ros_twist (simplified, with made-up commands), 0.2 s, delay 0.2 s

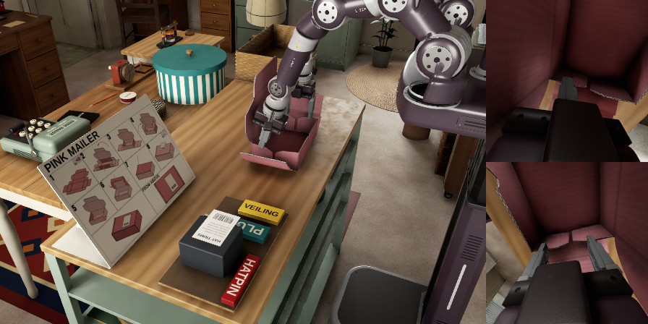R 482 -120 943, 0 0 -100, 100 2 0, 76. L 519 123 942, 26 -4 -96, -96 -3 -26, 0. Base. Camera 57 1255 1689, 35 -75 -56, -91 -42 0

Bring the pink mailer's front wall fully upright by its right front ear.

right_twist: {linear: {x: 0.002, y: 0.001, z: -0.001}, angular: {x: 0.00, y: 0.00, z: 0.00}}
right_gripper: {position: 0.076}
left_twist: {linear: {x: -0.064, y: 0.012, z: 0.158}, angular: {x: -0.05, y: 0.23, z: 0.68}}
left_gripper: {position: 0.046}
cmd_vel: {linear: {x: 0.000, y: 0.000}, angular: {z: 0.00}}
